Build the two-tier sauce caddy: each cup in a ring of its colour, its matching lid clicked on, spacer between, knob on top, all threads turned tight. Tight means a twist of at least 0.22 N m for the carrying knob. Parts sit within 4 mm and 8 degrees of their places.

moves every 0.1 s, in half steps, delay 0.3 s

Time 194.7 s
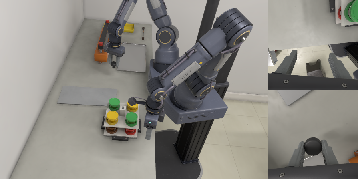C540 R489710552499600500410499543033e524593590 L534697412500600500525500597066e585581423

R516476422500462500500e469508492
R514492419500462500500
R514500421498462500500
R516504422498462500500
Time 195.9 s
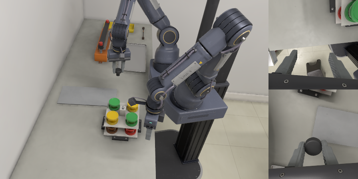C540 R496694507500600500405500469033e509596573 L533697412500600500525500597066e585580423

R516504420500462500500e467530431
R516502424498462502500e473530432
R516502424498462502500
R516504422500462500500
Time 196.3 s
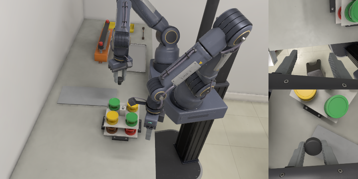C540 R499696490500600500417500444033e499602560 L533697412500600500525500597066e585580423

R514504421500462500500
R516504424498462500500
R513502435498468500500
R510500453500476502500
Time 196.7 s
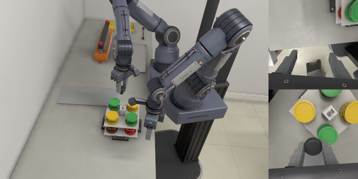C540 R502696473500600500436500423033e494609545 L534697412500600500525500597066e585580423

R505500470500464502500
R504500489498434500500e487526494
R502498500498414500500e481530505
R499498504500406500500
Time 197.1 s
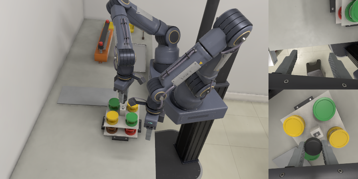C540 R505697458500600500456500410033e493614532 L534697411500600500525500597066e585580423

R502498502500404500500
R502500502500404500500
R501500504500402500500e485528503
R502498502500404500500
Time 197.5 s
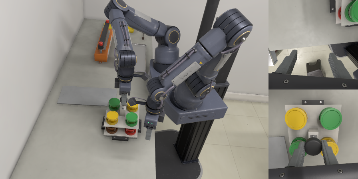C540 R505697457500600500512500401033e490619531 L533697412500600500525500597066e585580423

R502498502498424500500
R502498502498462500500
hold
R502498502500498500500
